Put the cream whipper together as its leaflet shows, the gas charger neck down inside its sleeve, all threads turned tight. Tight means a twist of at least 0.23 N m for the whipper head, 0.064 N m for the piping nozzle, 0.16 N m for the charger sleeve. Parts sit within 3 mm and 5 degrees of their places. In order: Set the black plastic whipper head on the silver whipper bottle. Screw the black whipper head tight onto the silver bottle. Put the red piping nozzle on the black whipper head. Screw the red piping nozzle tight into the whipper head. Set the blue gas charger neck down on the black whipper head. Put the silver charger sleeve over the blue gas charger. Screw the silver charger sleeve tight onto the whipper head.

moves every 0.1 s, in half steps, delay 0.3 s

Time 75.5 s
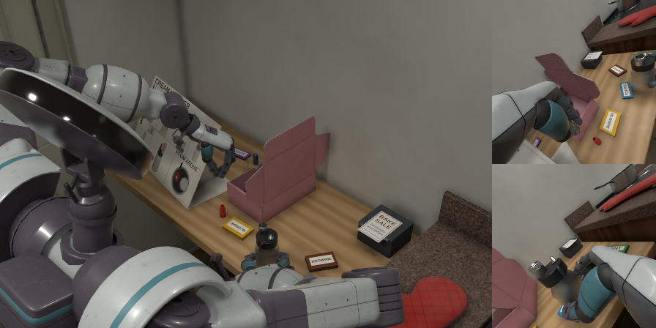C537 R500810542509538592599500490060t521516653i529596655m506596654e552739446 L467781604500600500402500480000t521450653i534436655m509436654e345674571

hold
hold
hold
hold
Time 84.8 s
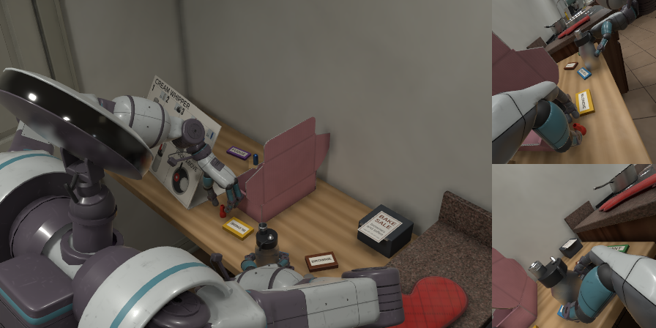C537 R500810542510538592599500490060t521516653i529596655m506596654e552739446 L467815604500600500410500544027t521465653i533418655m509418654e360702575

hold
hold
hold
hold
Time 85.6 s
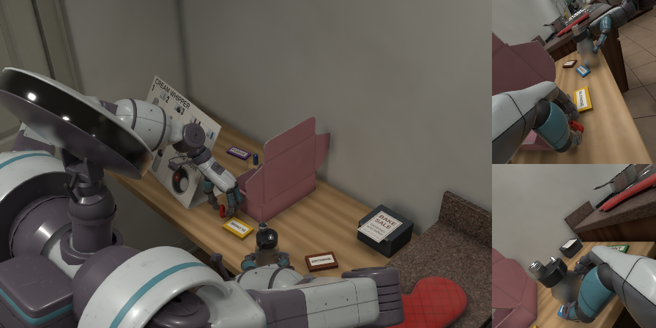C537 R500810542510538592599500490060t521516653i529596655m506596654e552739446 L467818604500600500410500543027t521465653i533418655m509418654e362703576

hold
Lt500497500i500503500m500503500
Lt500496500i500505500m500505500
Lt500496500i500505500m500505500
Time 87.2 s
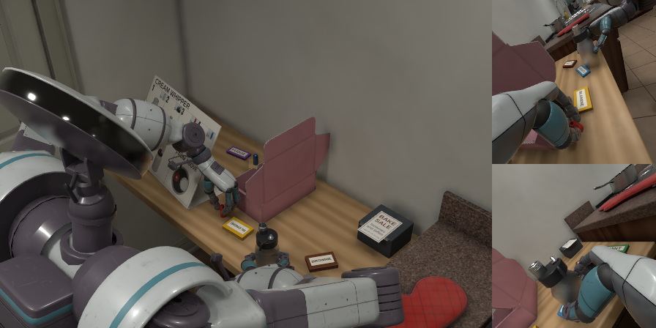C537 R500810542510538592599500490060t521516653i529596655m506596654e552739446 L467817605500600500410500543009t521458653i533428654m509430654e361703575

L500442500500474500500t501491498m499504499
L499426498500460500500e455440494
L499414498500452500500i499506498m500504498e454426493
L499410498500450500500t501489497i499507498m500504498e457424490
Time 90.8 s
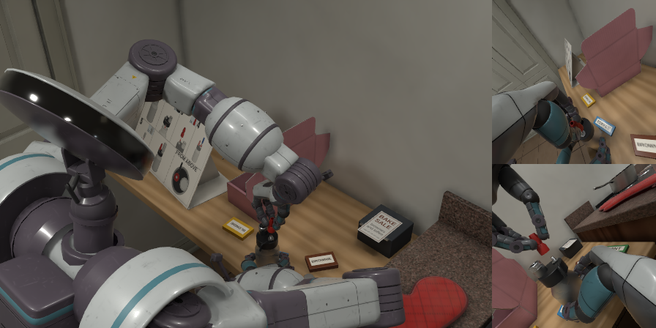C537 R501809541509538592599500490060t521516653i529596655m506596654e552739446 L504774540500600501564500423008t521458653i533429655m509430654e433675568

L488512493
L493518497
L500520500499500498500
L503518501
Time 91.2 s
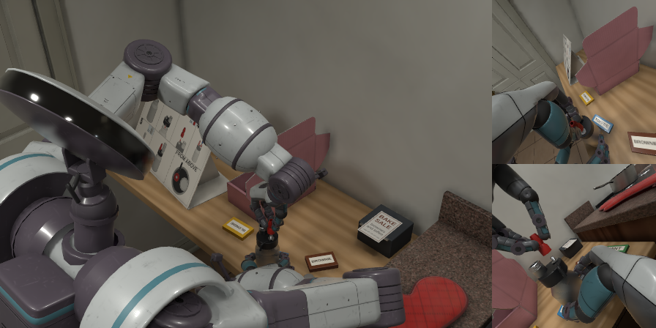C537 R501809542509538592599500490060t521516653i529596655m506596654e552739446 L503775538507600499564495424008t521458653i533429655m509430654e429675570

L500514500
L499512498
hold
hold
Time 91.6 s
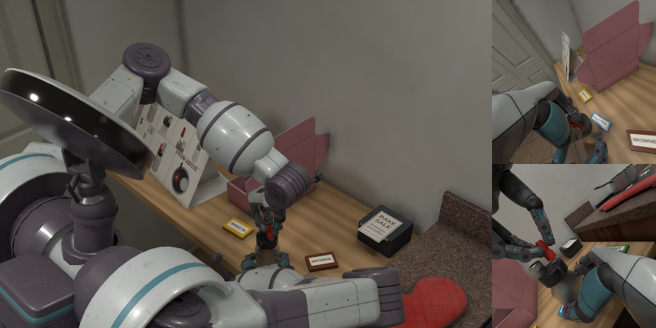C537 R501809542509538592599500490060t521516653i529596655m506596654e552739446 L503779538508600498564494424008t521458653i533429655m509430654e428678571

L500504500
hold
L500504500500508500500t502487496m500503499
L498504501499546503500e483480504
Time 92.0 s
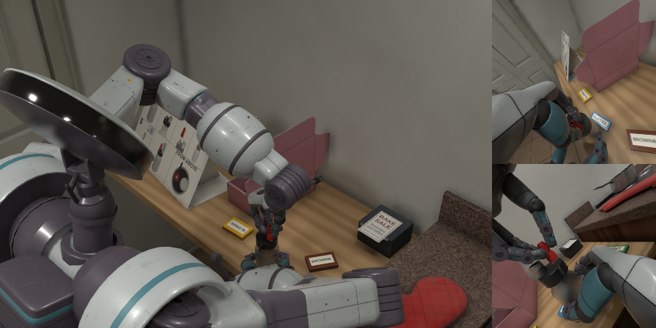C537 R500809541510538592599500490060t521516653i529596655m506596654e552739446 L503780538508600498564494424008t521458653i533429655m509431654e429679571

L499504503499586503500
L499502503500608500500e438458516
L498504501500614500500
L498504501500614500500e409466519
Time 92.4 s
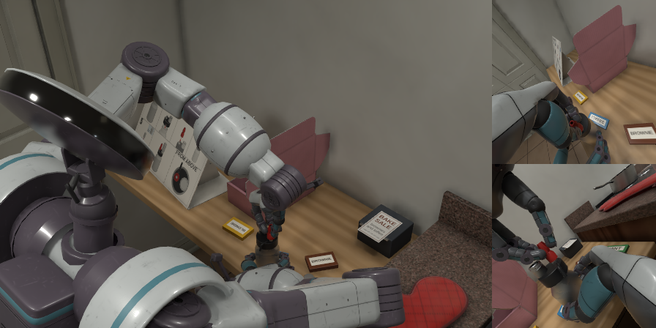C537 R501809542509538592599500490060t521516653i529596655m506596654e552739446 L503780539507600497547494412008t522458652i534429655m509430654e427677571

L499504503500614500500e399470518
L501504502499616498500e398472514
L500504500497614499500
L498504501497610499500e422470502
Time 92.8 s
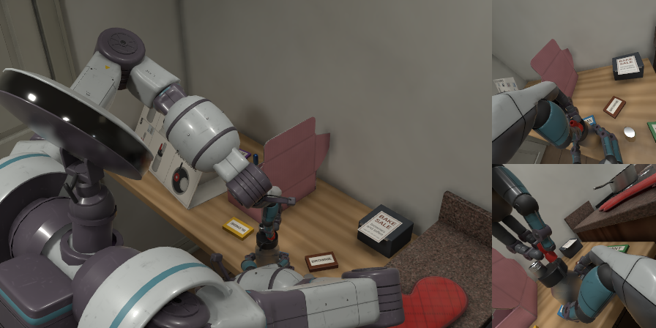C537 R501809542509538592599500490060t521516653i529596655m505596654e552739446 L503780539502600493469494405008t522458652i534429655m509430654e413669574

L501506502497604499500e457450493
L501504502499582498500
L501504502497554499500
L500504500497536499500
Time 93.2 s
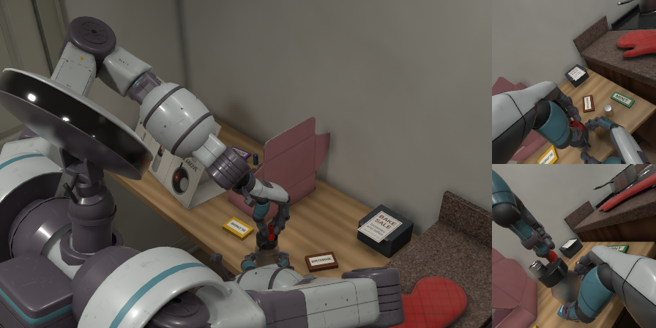C537 R500809541509538592599500490060t521516653i529596655m506596654e552739446 L503780539495600494411493456008t522458652i534429655m509430654e396662576

L500504500497530499500
L500504500498530501500e532460483
L500504500498530501500e525474488
L500504500498532501500e514492495
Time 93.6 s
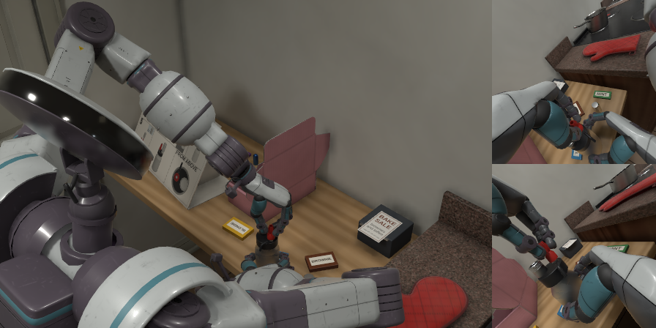C537 R500809541509538592599500490060t522516653i529596655m506596654e552739446 L503780538494600495400494492007t522458652i534429655m509431654e397652573

L500504500500530500500e509502499
L500506500500528500500e502510503
L500506500500528500500
L501506497498528501500
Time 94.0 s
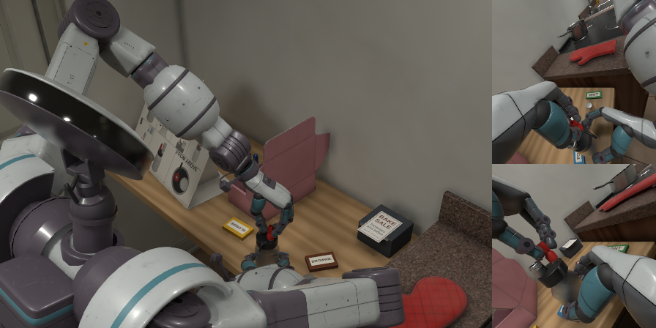C537 R500810541509538592599500490060t522516653i529596655m506596654e552739446 L503780539493600496401494514007t522458652i534429655m509431654e401646570

L501506497498528501500e455584530
L500506500498528501500e456590528
L498506501498528501500e464582522
L500506500498528501500t500487497i498509497
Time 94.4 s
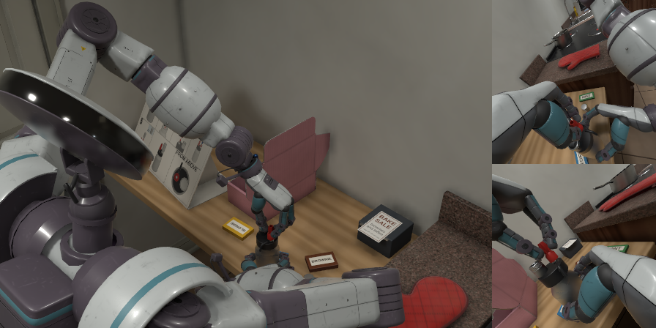C537 R500809541509538592599500490059t521516653i529596655m505596654e552739446 L503780539493600498406494533007t522458652i534429655m509431654e398652573

L499506498498532501500
L499506496498548501500
L499506496498564501500
L499506498498574501500e536556502
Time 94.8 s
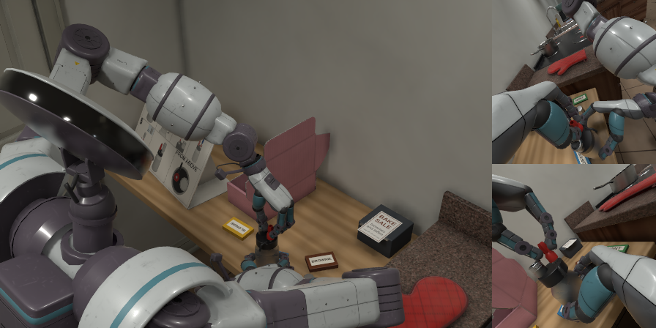C537 R500809541509538592599500490059t521516653i529596655m505596654e552739446 L503780539492600499414493551008t522458653i533429655m509431654e391667577

L499506498499590503500
L499506496499604503500e584536491
L501506494499612503500
L501506494499616503500e606514481
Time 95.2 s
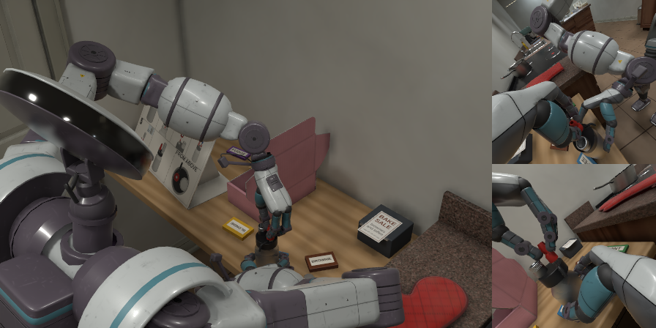C537 R500809541510538592599500490060t521516653i529596655m505596654e552739446 L503779539493600503446494584007t521457653i533429655m509430654e393679578

L499506496501616504500
L499504496502614506500e600494473
L499504498502614506500e592488471
L499504498502606503500
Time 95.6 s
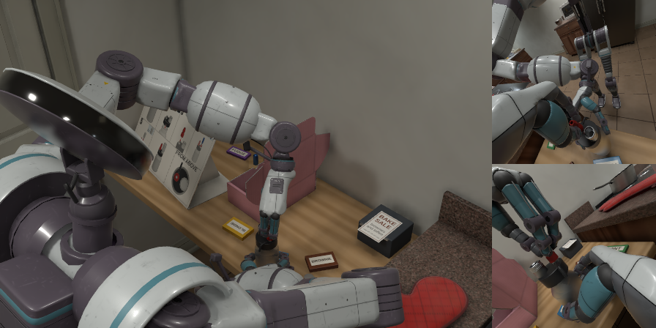C537 R500809541510538592599500489060t521516653i529596655m505596654e552739446 L503780538499600507523494597007t522457653i533429655m509431654e410685576

L499504498502570503500e545490481
hold
hold
L498504501
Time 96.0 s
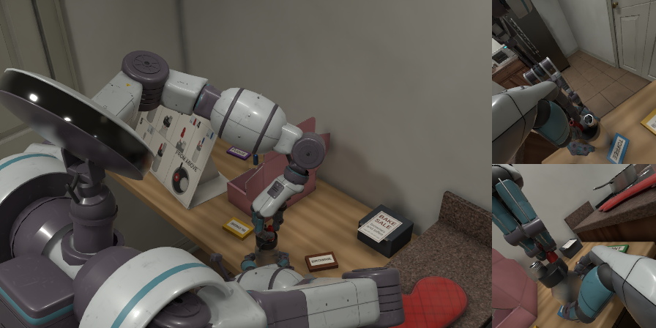C537 R500809541510538592599500490060t521516653i529596655m506596654e552740446 L503780538504600507583493555007t521458653i533429655m509431654e427683572

Lt500490497i499507498m500502500
L500504500500502500500t500497499i500502499m500501500
L500504500500504500500t500501500i500499500m500499500
hold
